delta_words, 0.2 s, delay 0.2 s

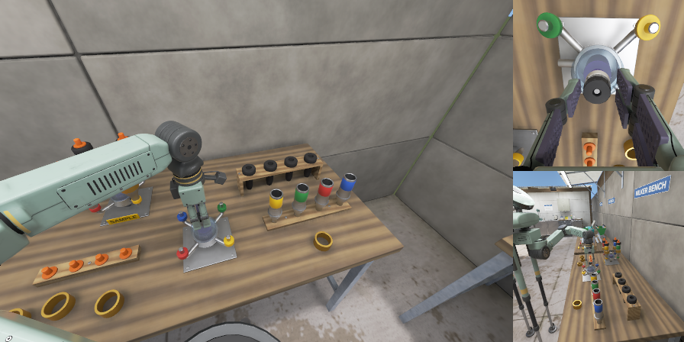R -159 455 346, 0 100 1, 30 1 -95, 42. Base. Head -17 40. Camera 598, 0 64 77, 100 0 0

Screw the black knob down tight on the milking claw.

R away 1 ccw 51 B500500500
